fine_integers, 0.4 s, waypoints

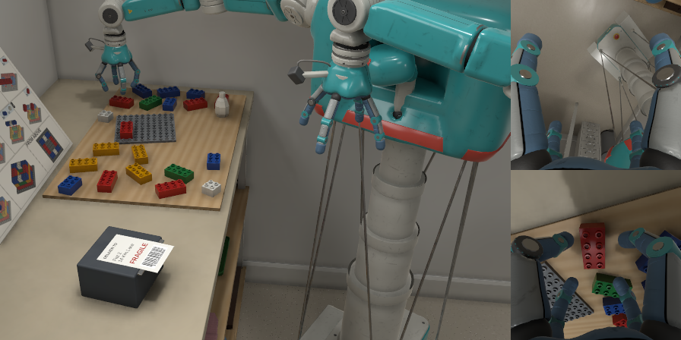R 91 -831 869, 0 0 -100, -86 51 0, 64, tips 0 -39 123, 39 0 123, 0 38 123, -39 0 122. L 355 -7 1090, 0 0 -100, 0 -100 0, 126, tips 0 73 123, 73 0 123, 0 -73 123, -73 0 123. Base. Camera 1184 359 1541, -72 -47 -51, -56 83 4
9130,-83101,86892,-15516,27263,27,6360,0,-3853,12275,3874,0,12284,0,3847,12275,-3895,0,12246,35453,-723,108951,-31412,-2,21,12610,0,7272,12312,7277,0,12309,0,-7278,12309,-7280,0,12308,0,0,0

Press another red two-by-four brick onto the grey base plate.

9392,-82600,84742,-15993,27002,26,6453,0,-3929,12267,3899,0,12285,0,3934,12273,-3997,0,12234,35429,-716,108954,-31412,-1,12,12610,0,7273,12312,7277,0,12309,0,-7278,12309,-7280,0,12308,26,0,0
